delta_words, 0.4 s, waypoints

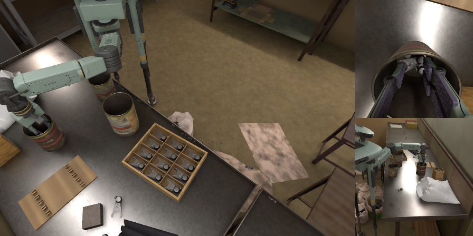R -565 744 453, 0 100 0, -50 0 -87, 35. Base. Camera 840, -1 82 57, 100 1 0

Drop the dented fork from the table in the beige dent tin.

R left 2 up 73 away 8 cw 1 B500500500
